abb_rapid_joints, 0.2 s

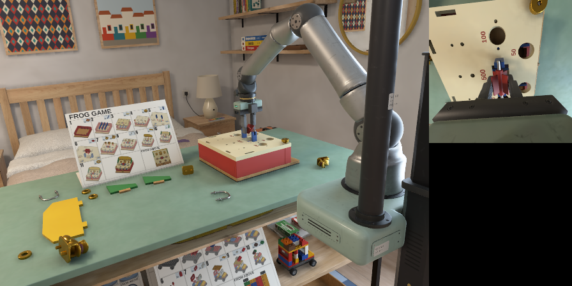R joints -3 36 0 89 0 55 1, 609 34 142, 0 0 -100, 4 -100 0, 31. Torso joints 504. Base. Camera -511 751 502, 86 -42 -29, -46 -88 -7
MoveAbsJ [-3.5,35.8,-0.2,89.0,0.2,55.2,1.0], vmax, fine, tool0;
g_MoveTo 30.7;
Set_torso [504.0];
Set_base [0.0,0.0,0.0];

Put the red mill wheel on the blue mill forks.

MoveAbsJ [-3.5,36.2,-0.2,89.3,0.2,54.6,1.0], vmax, fine, tool0;
g_MoveTo 19.1;
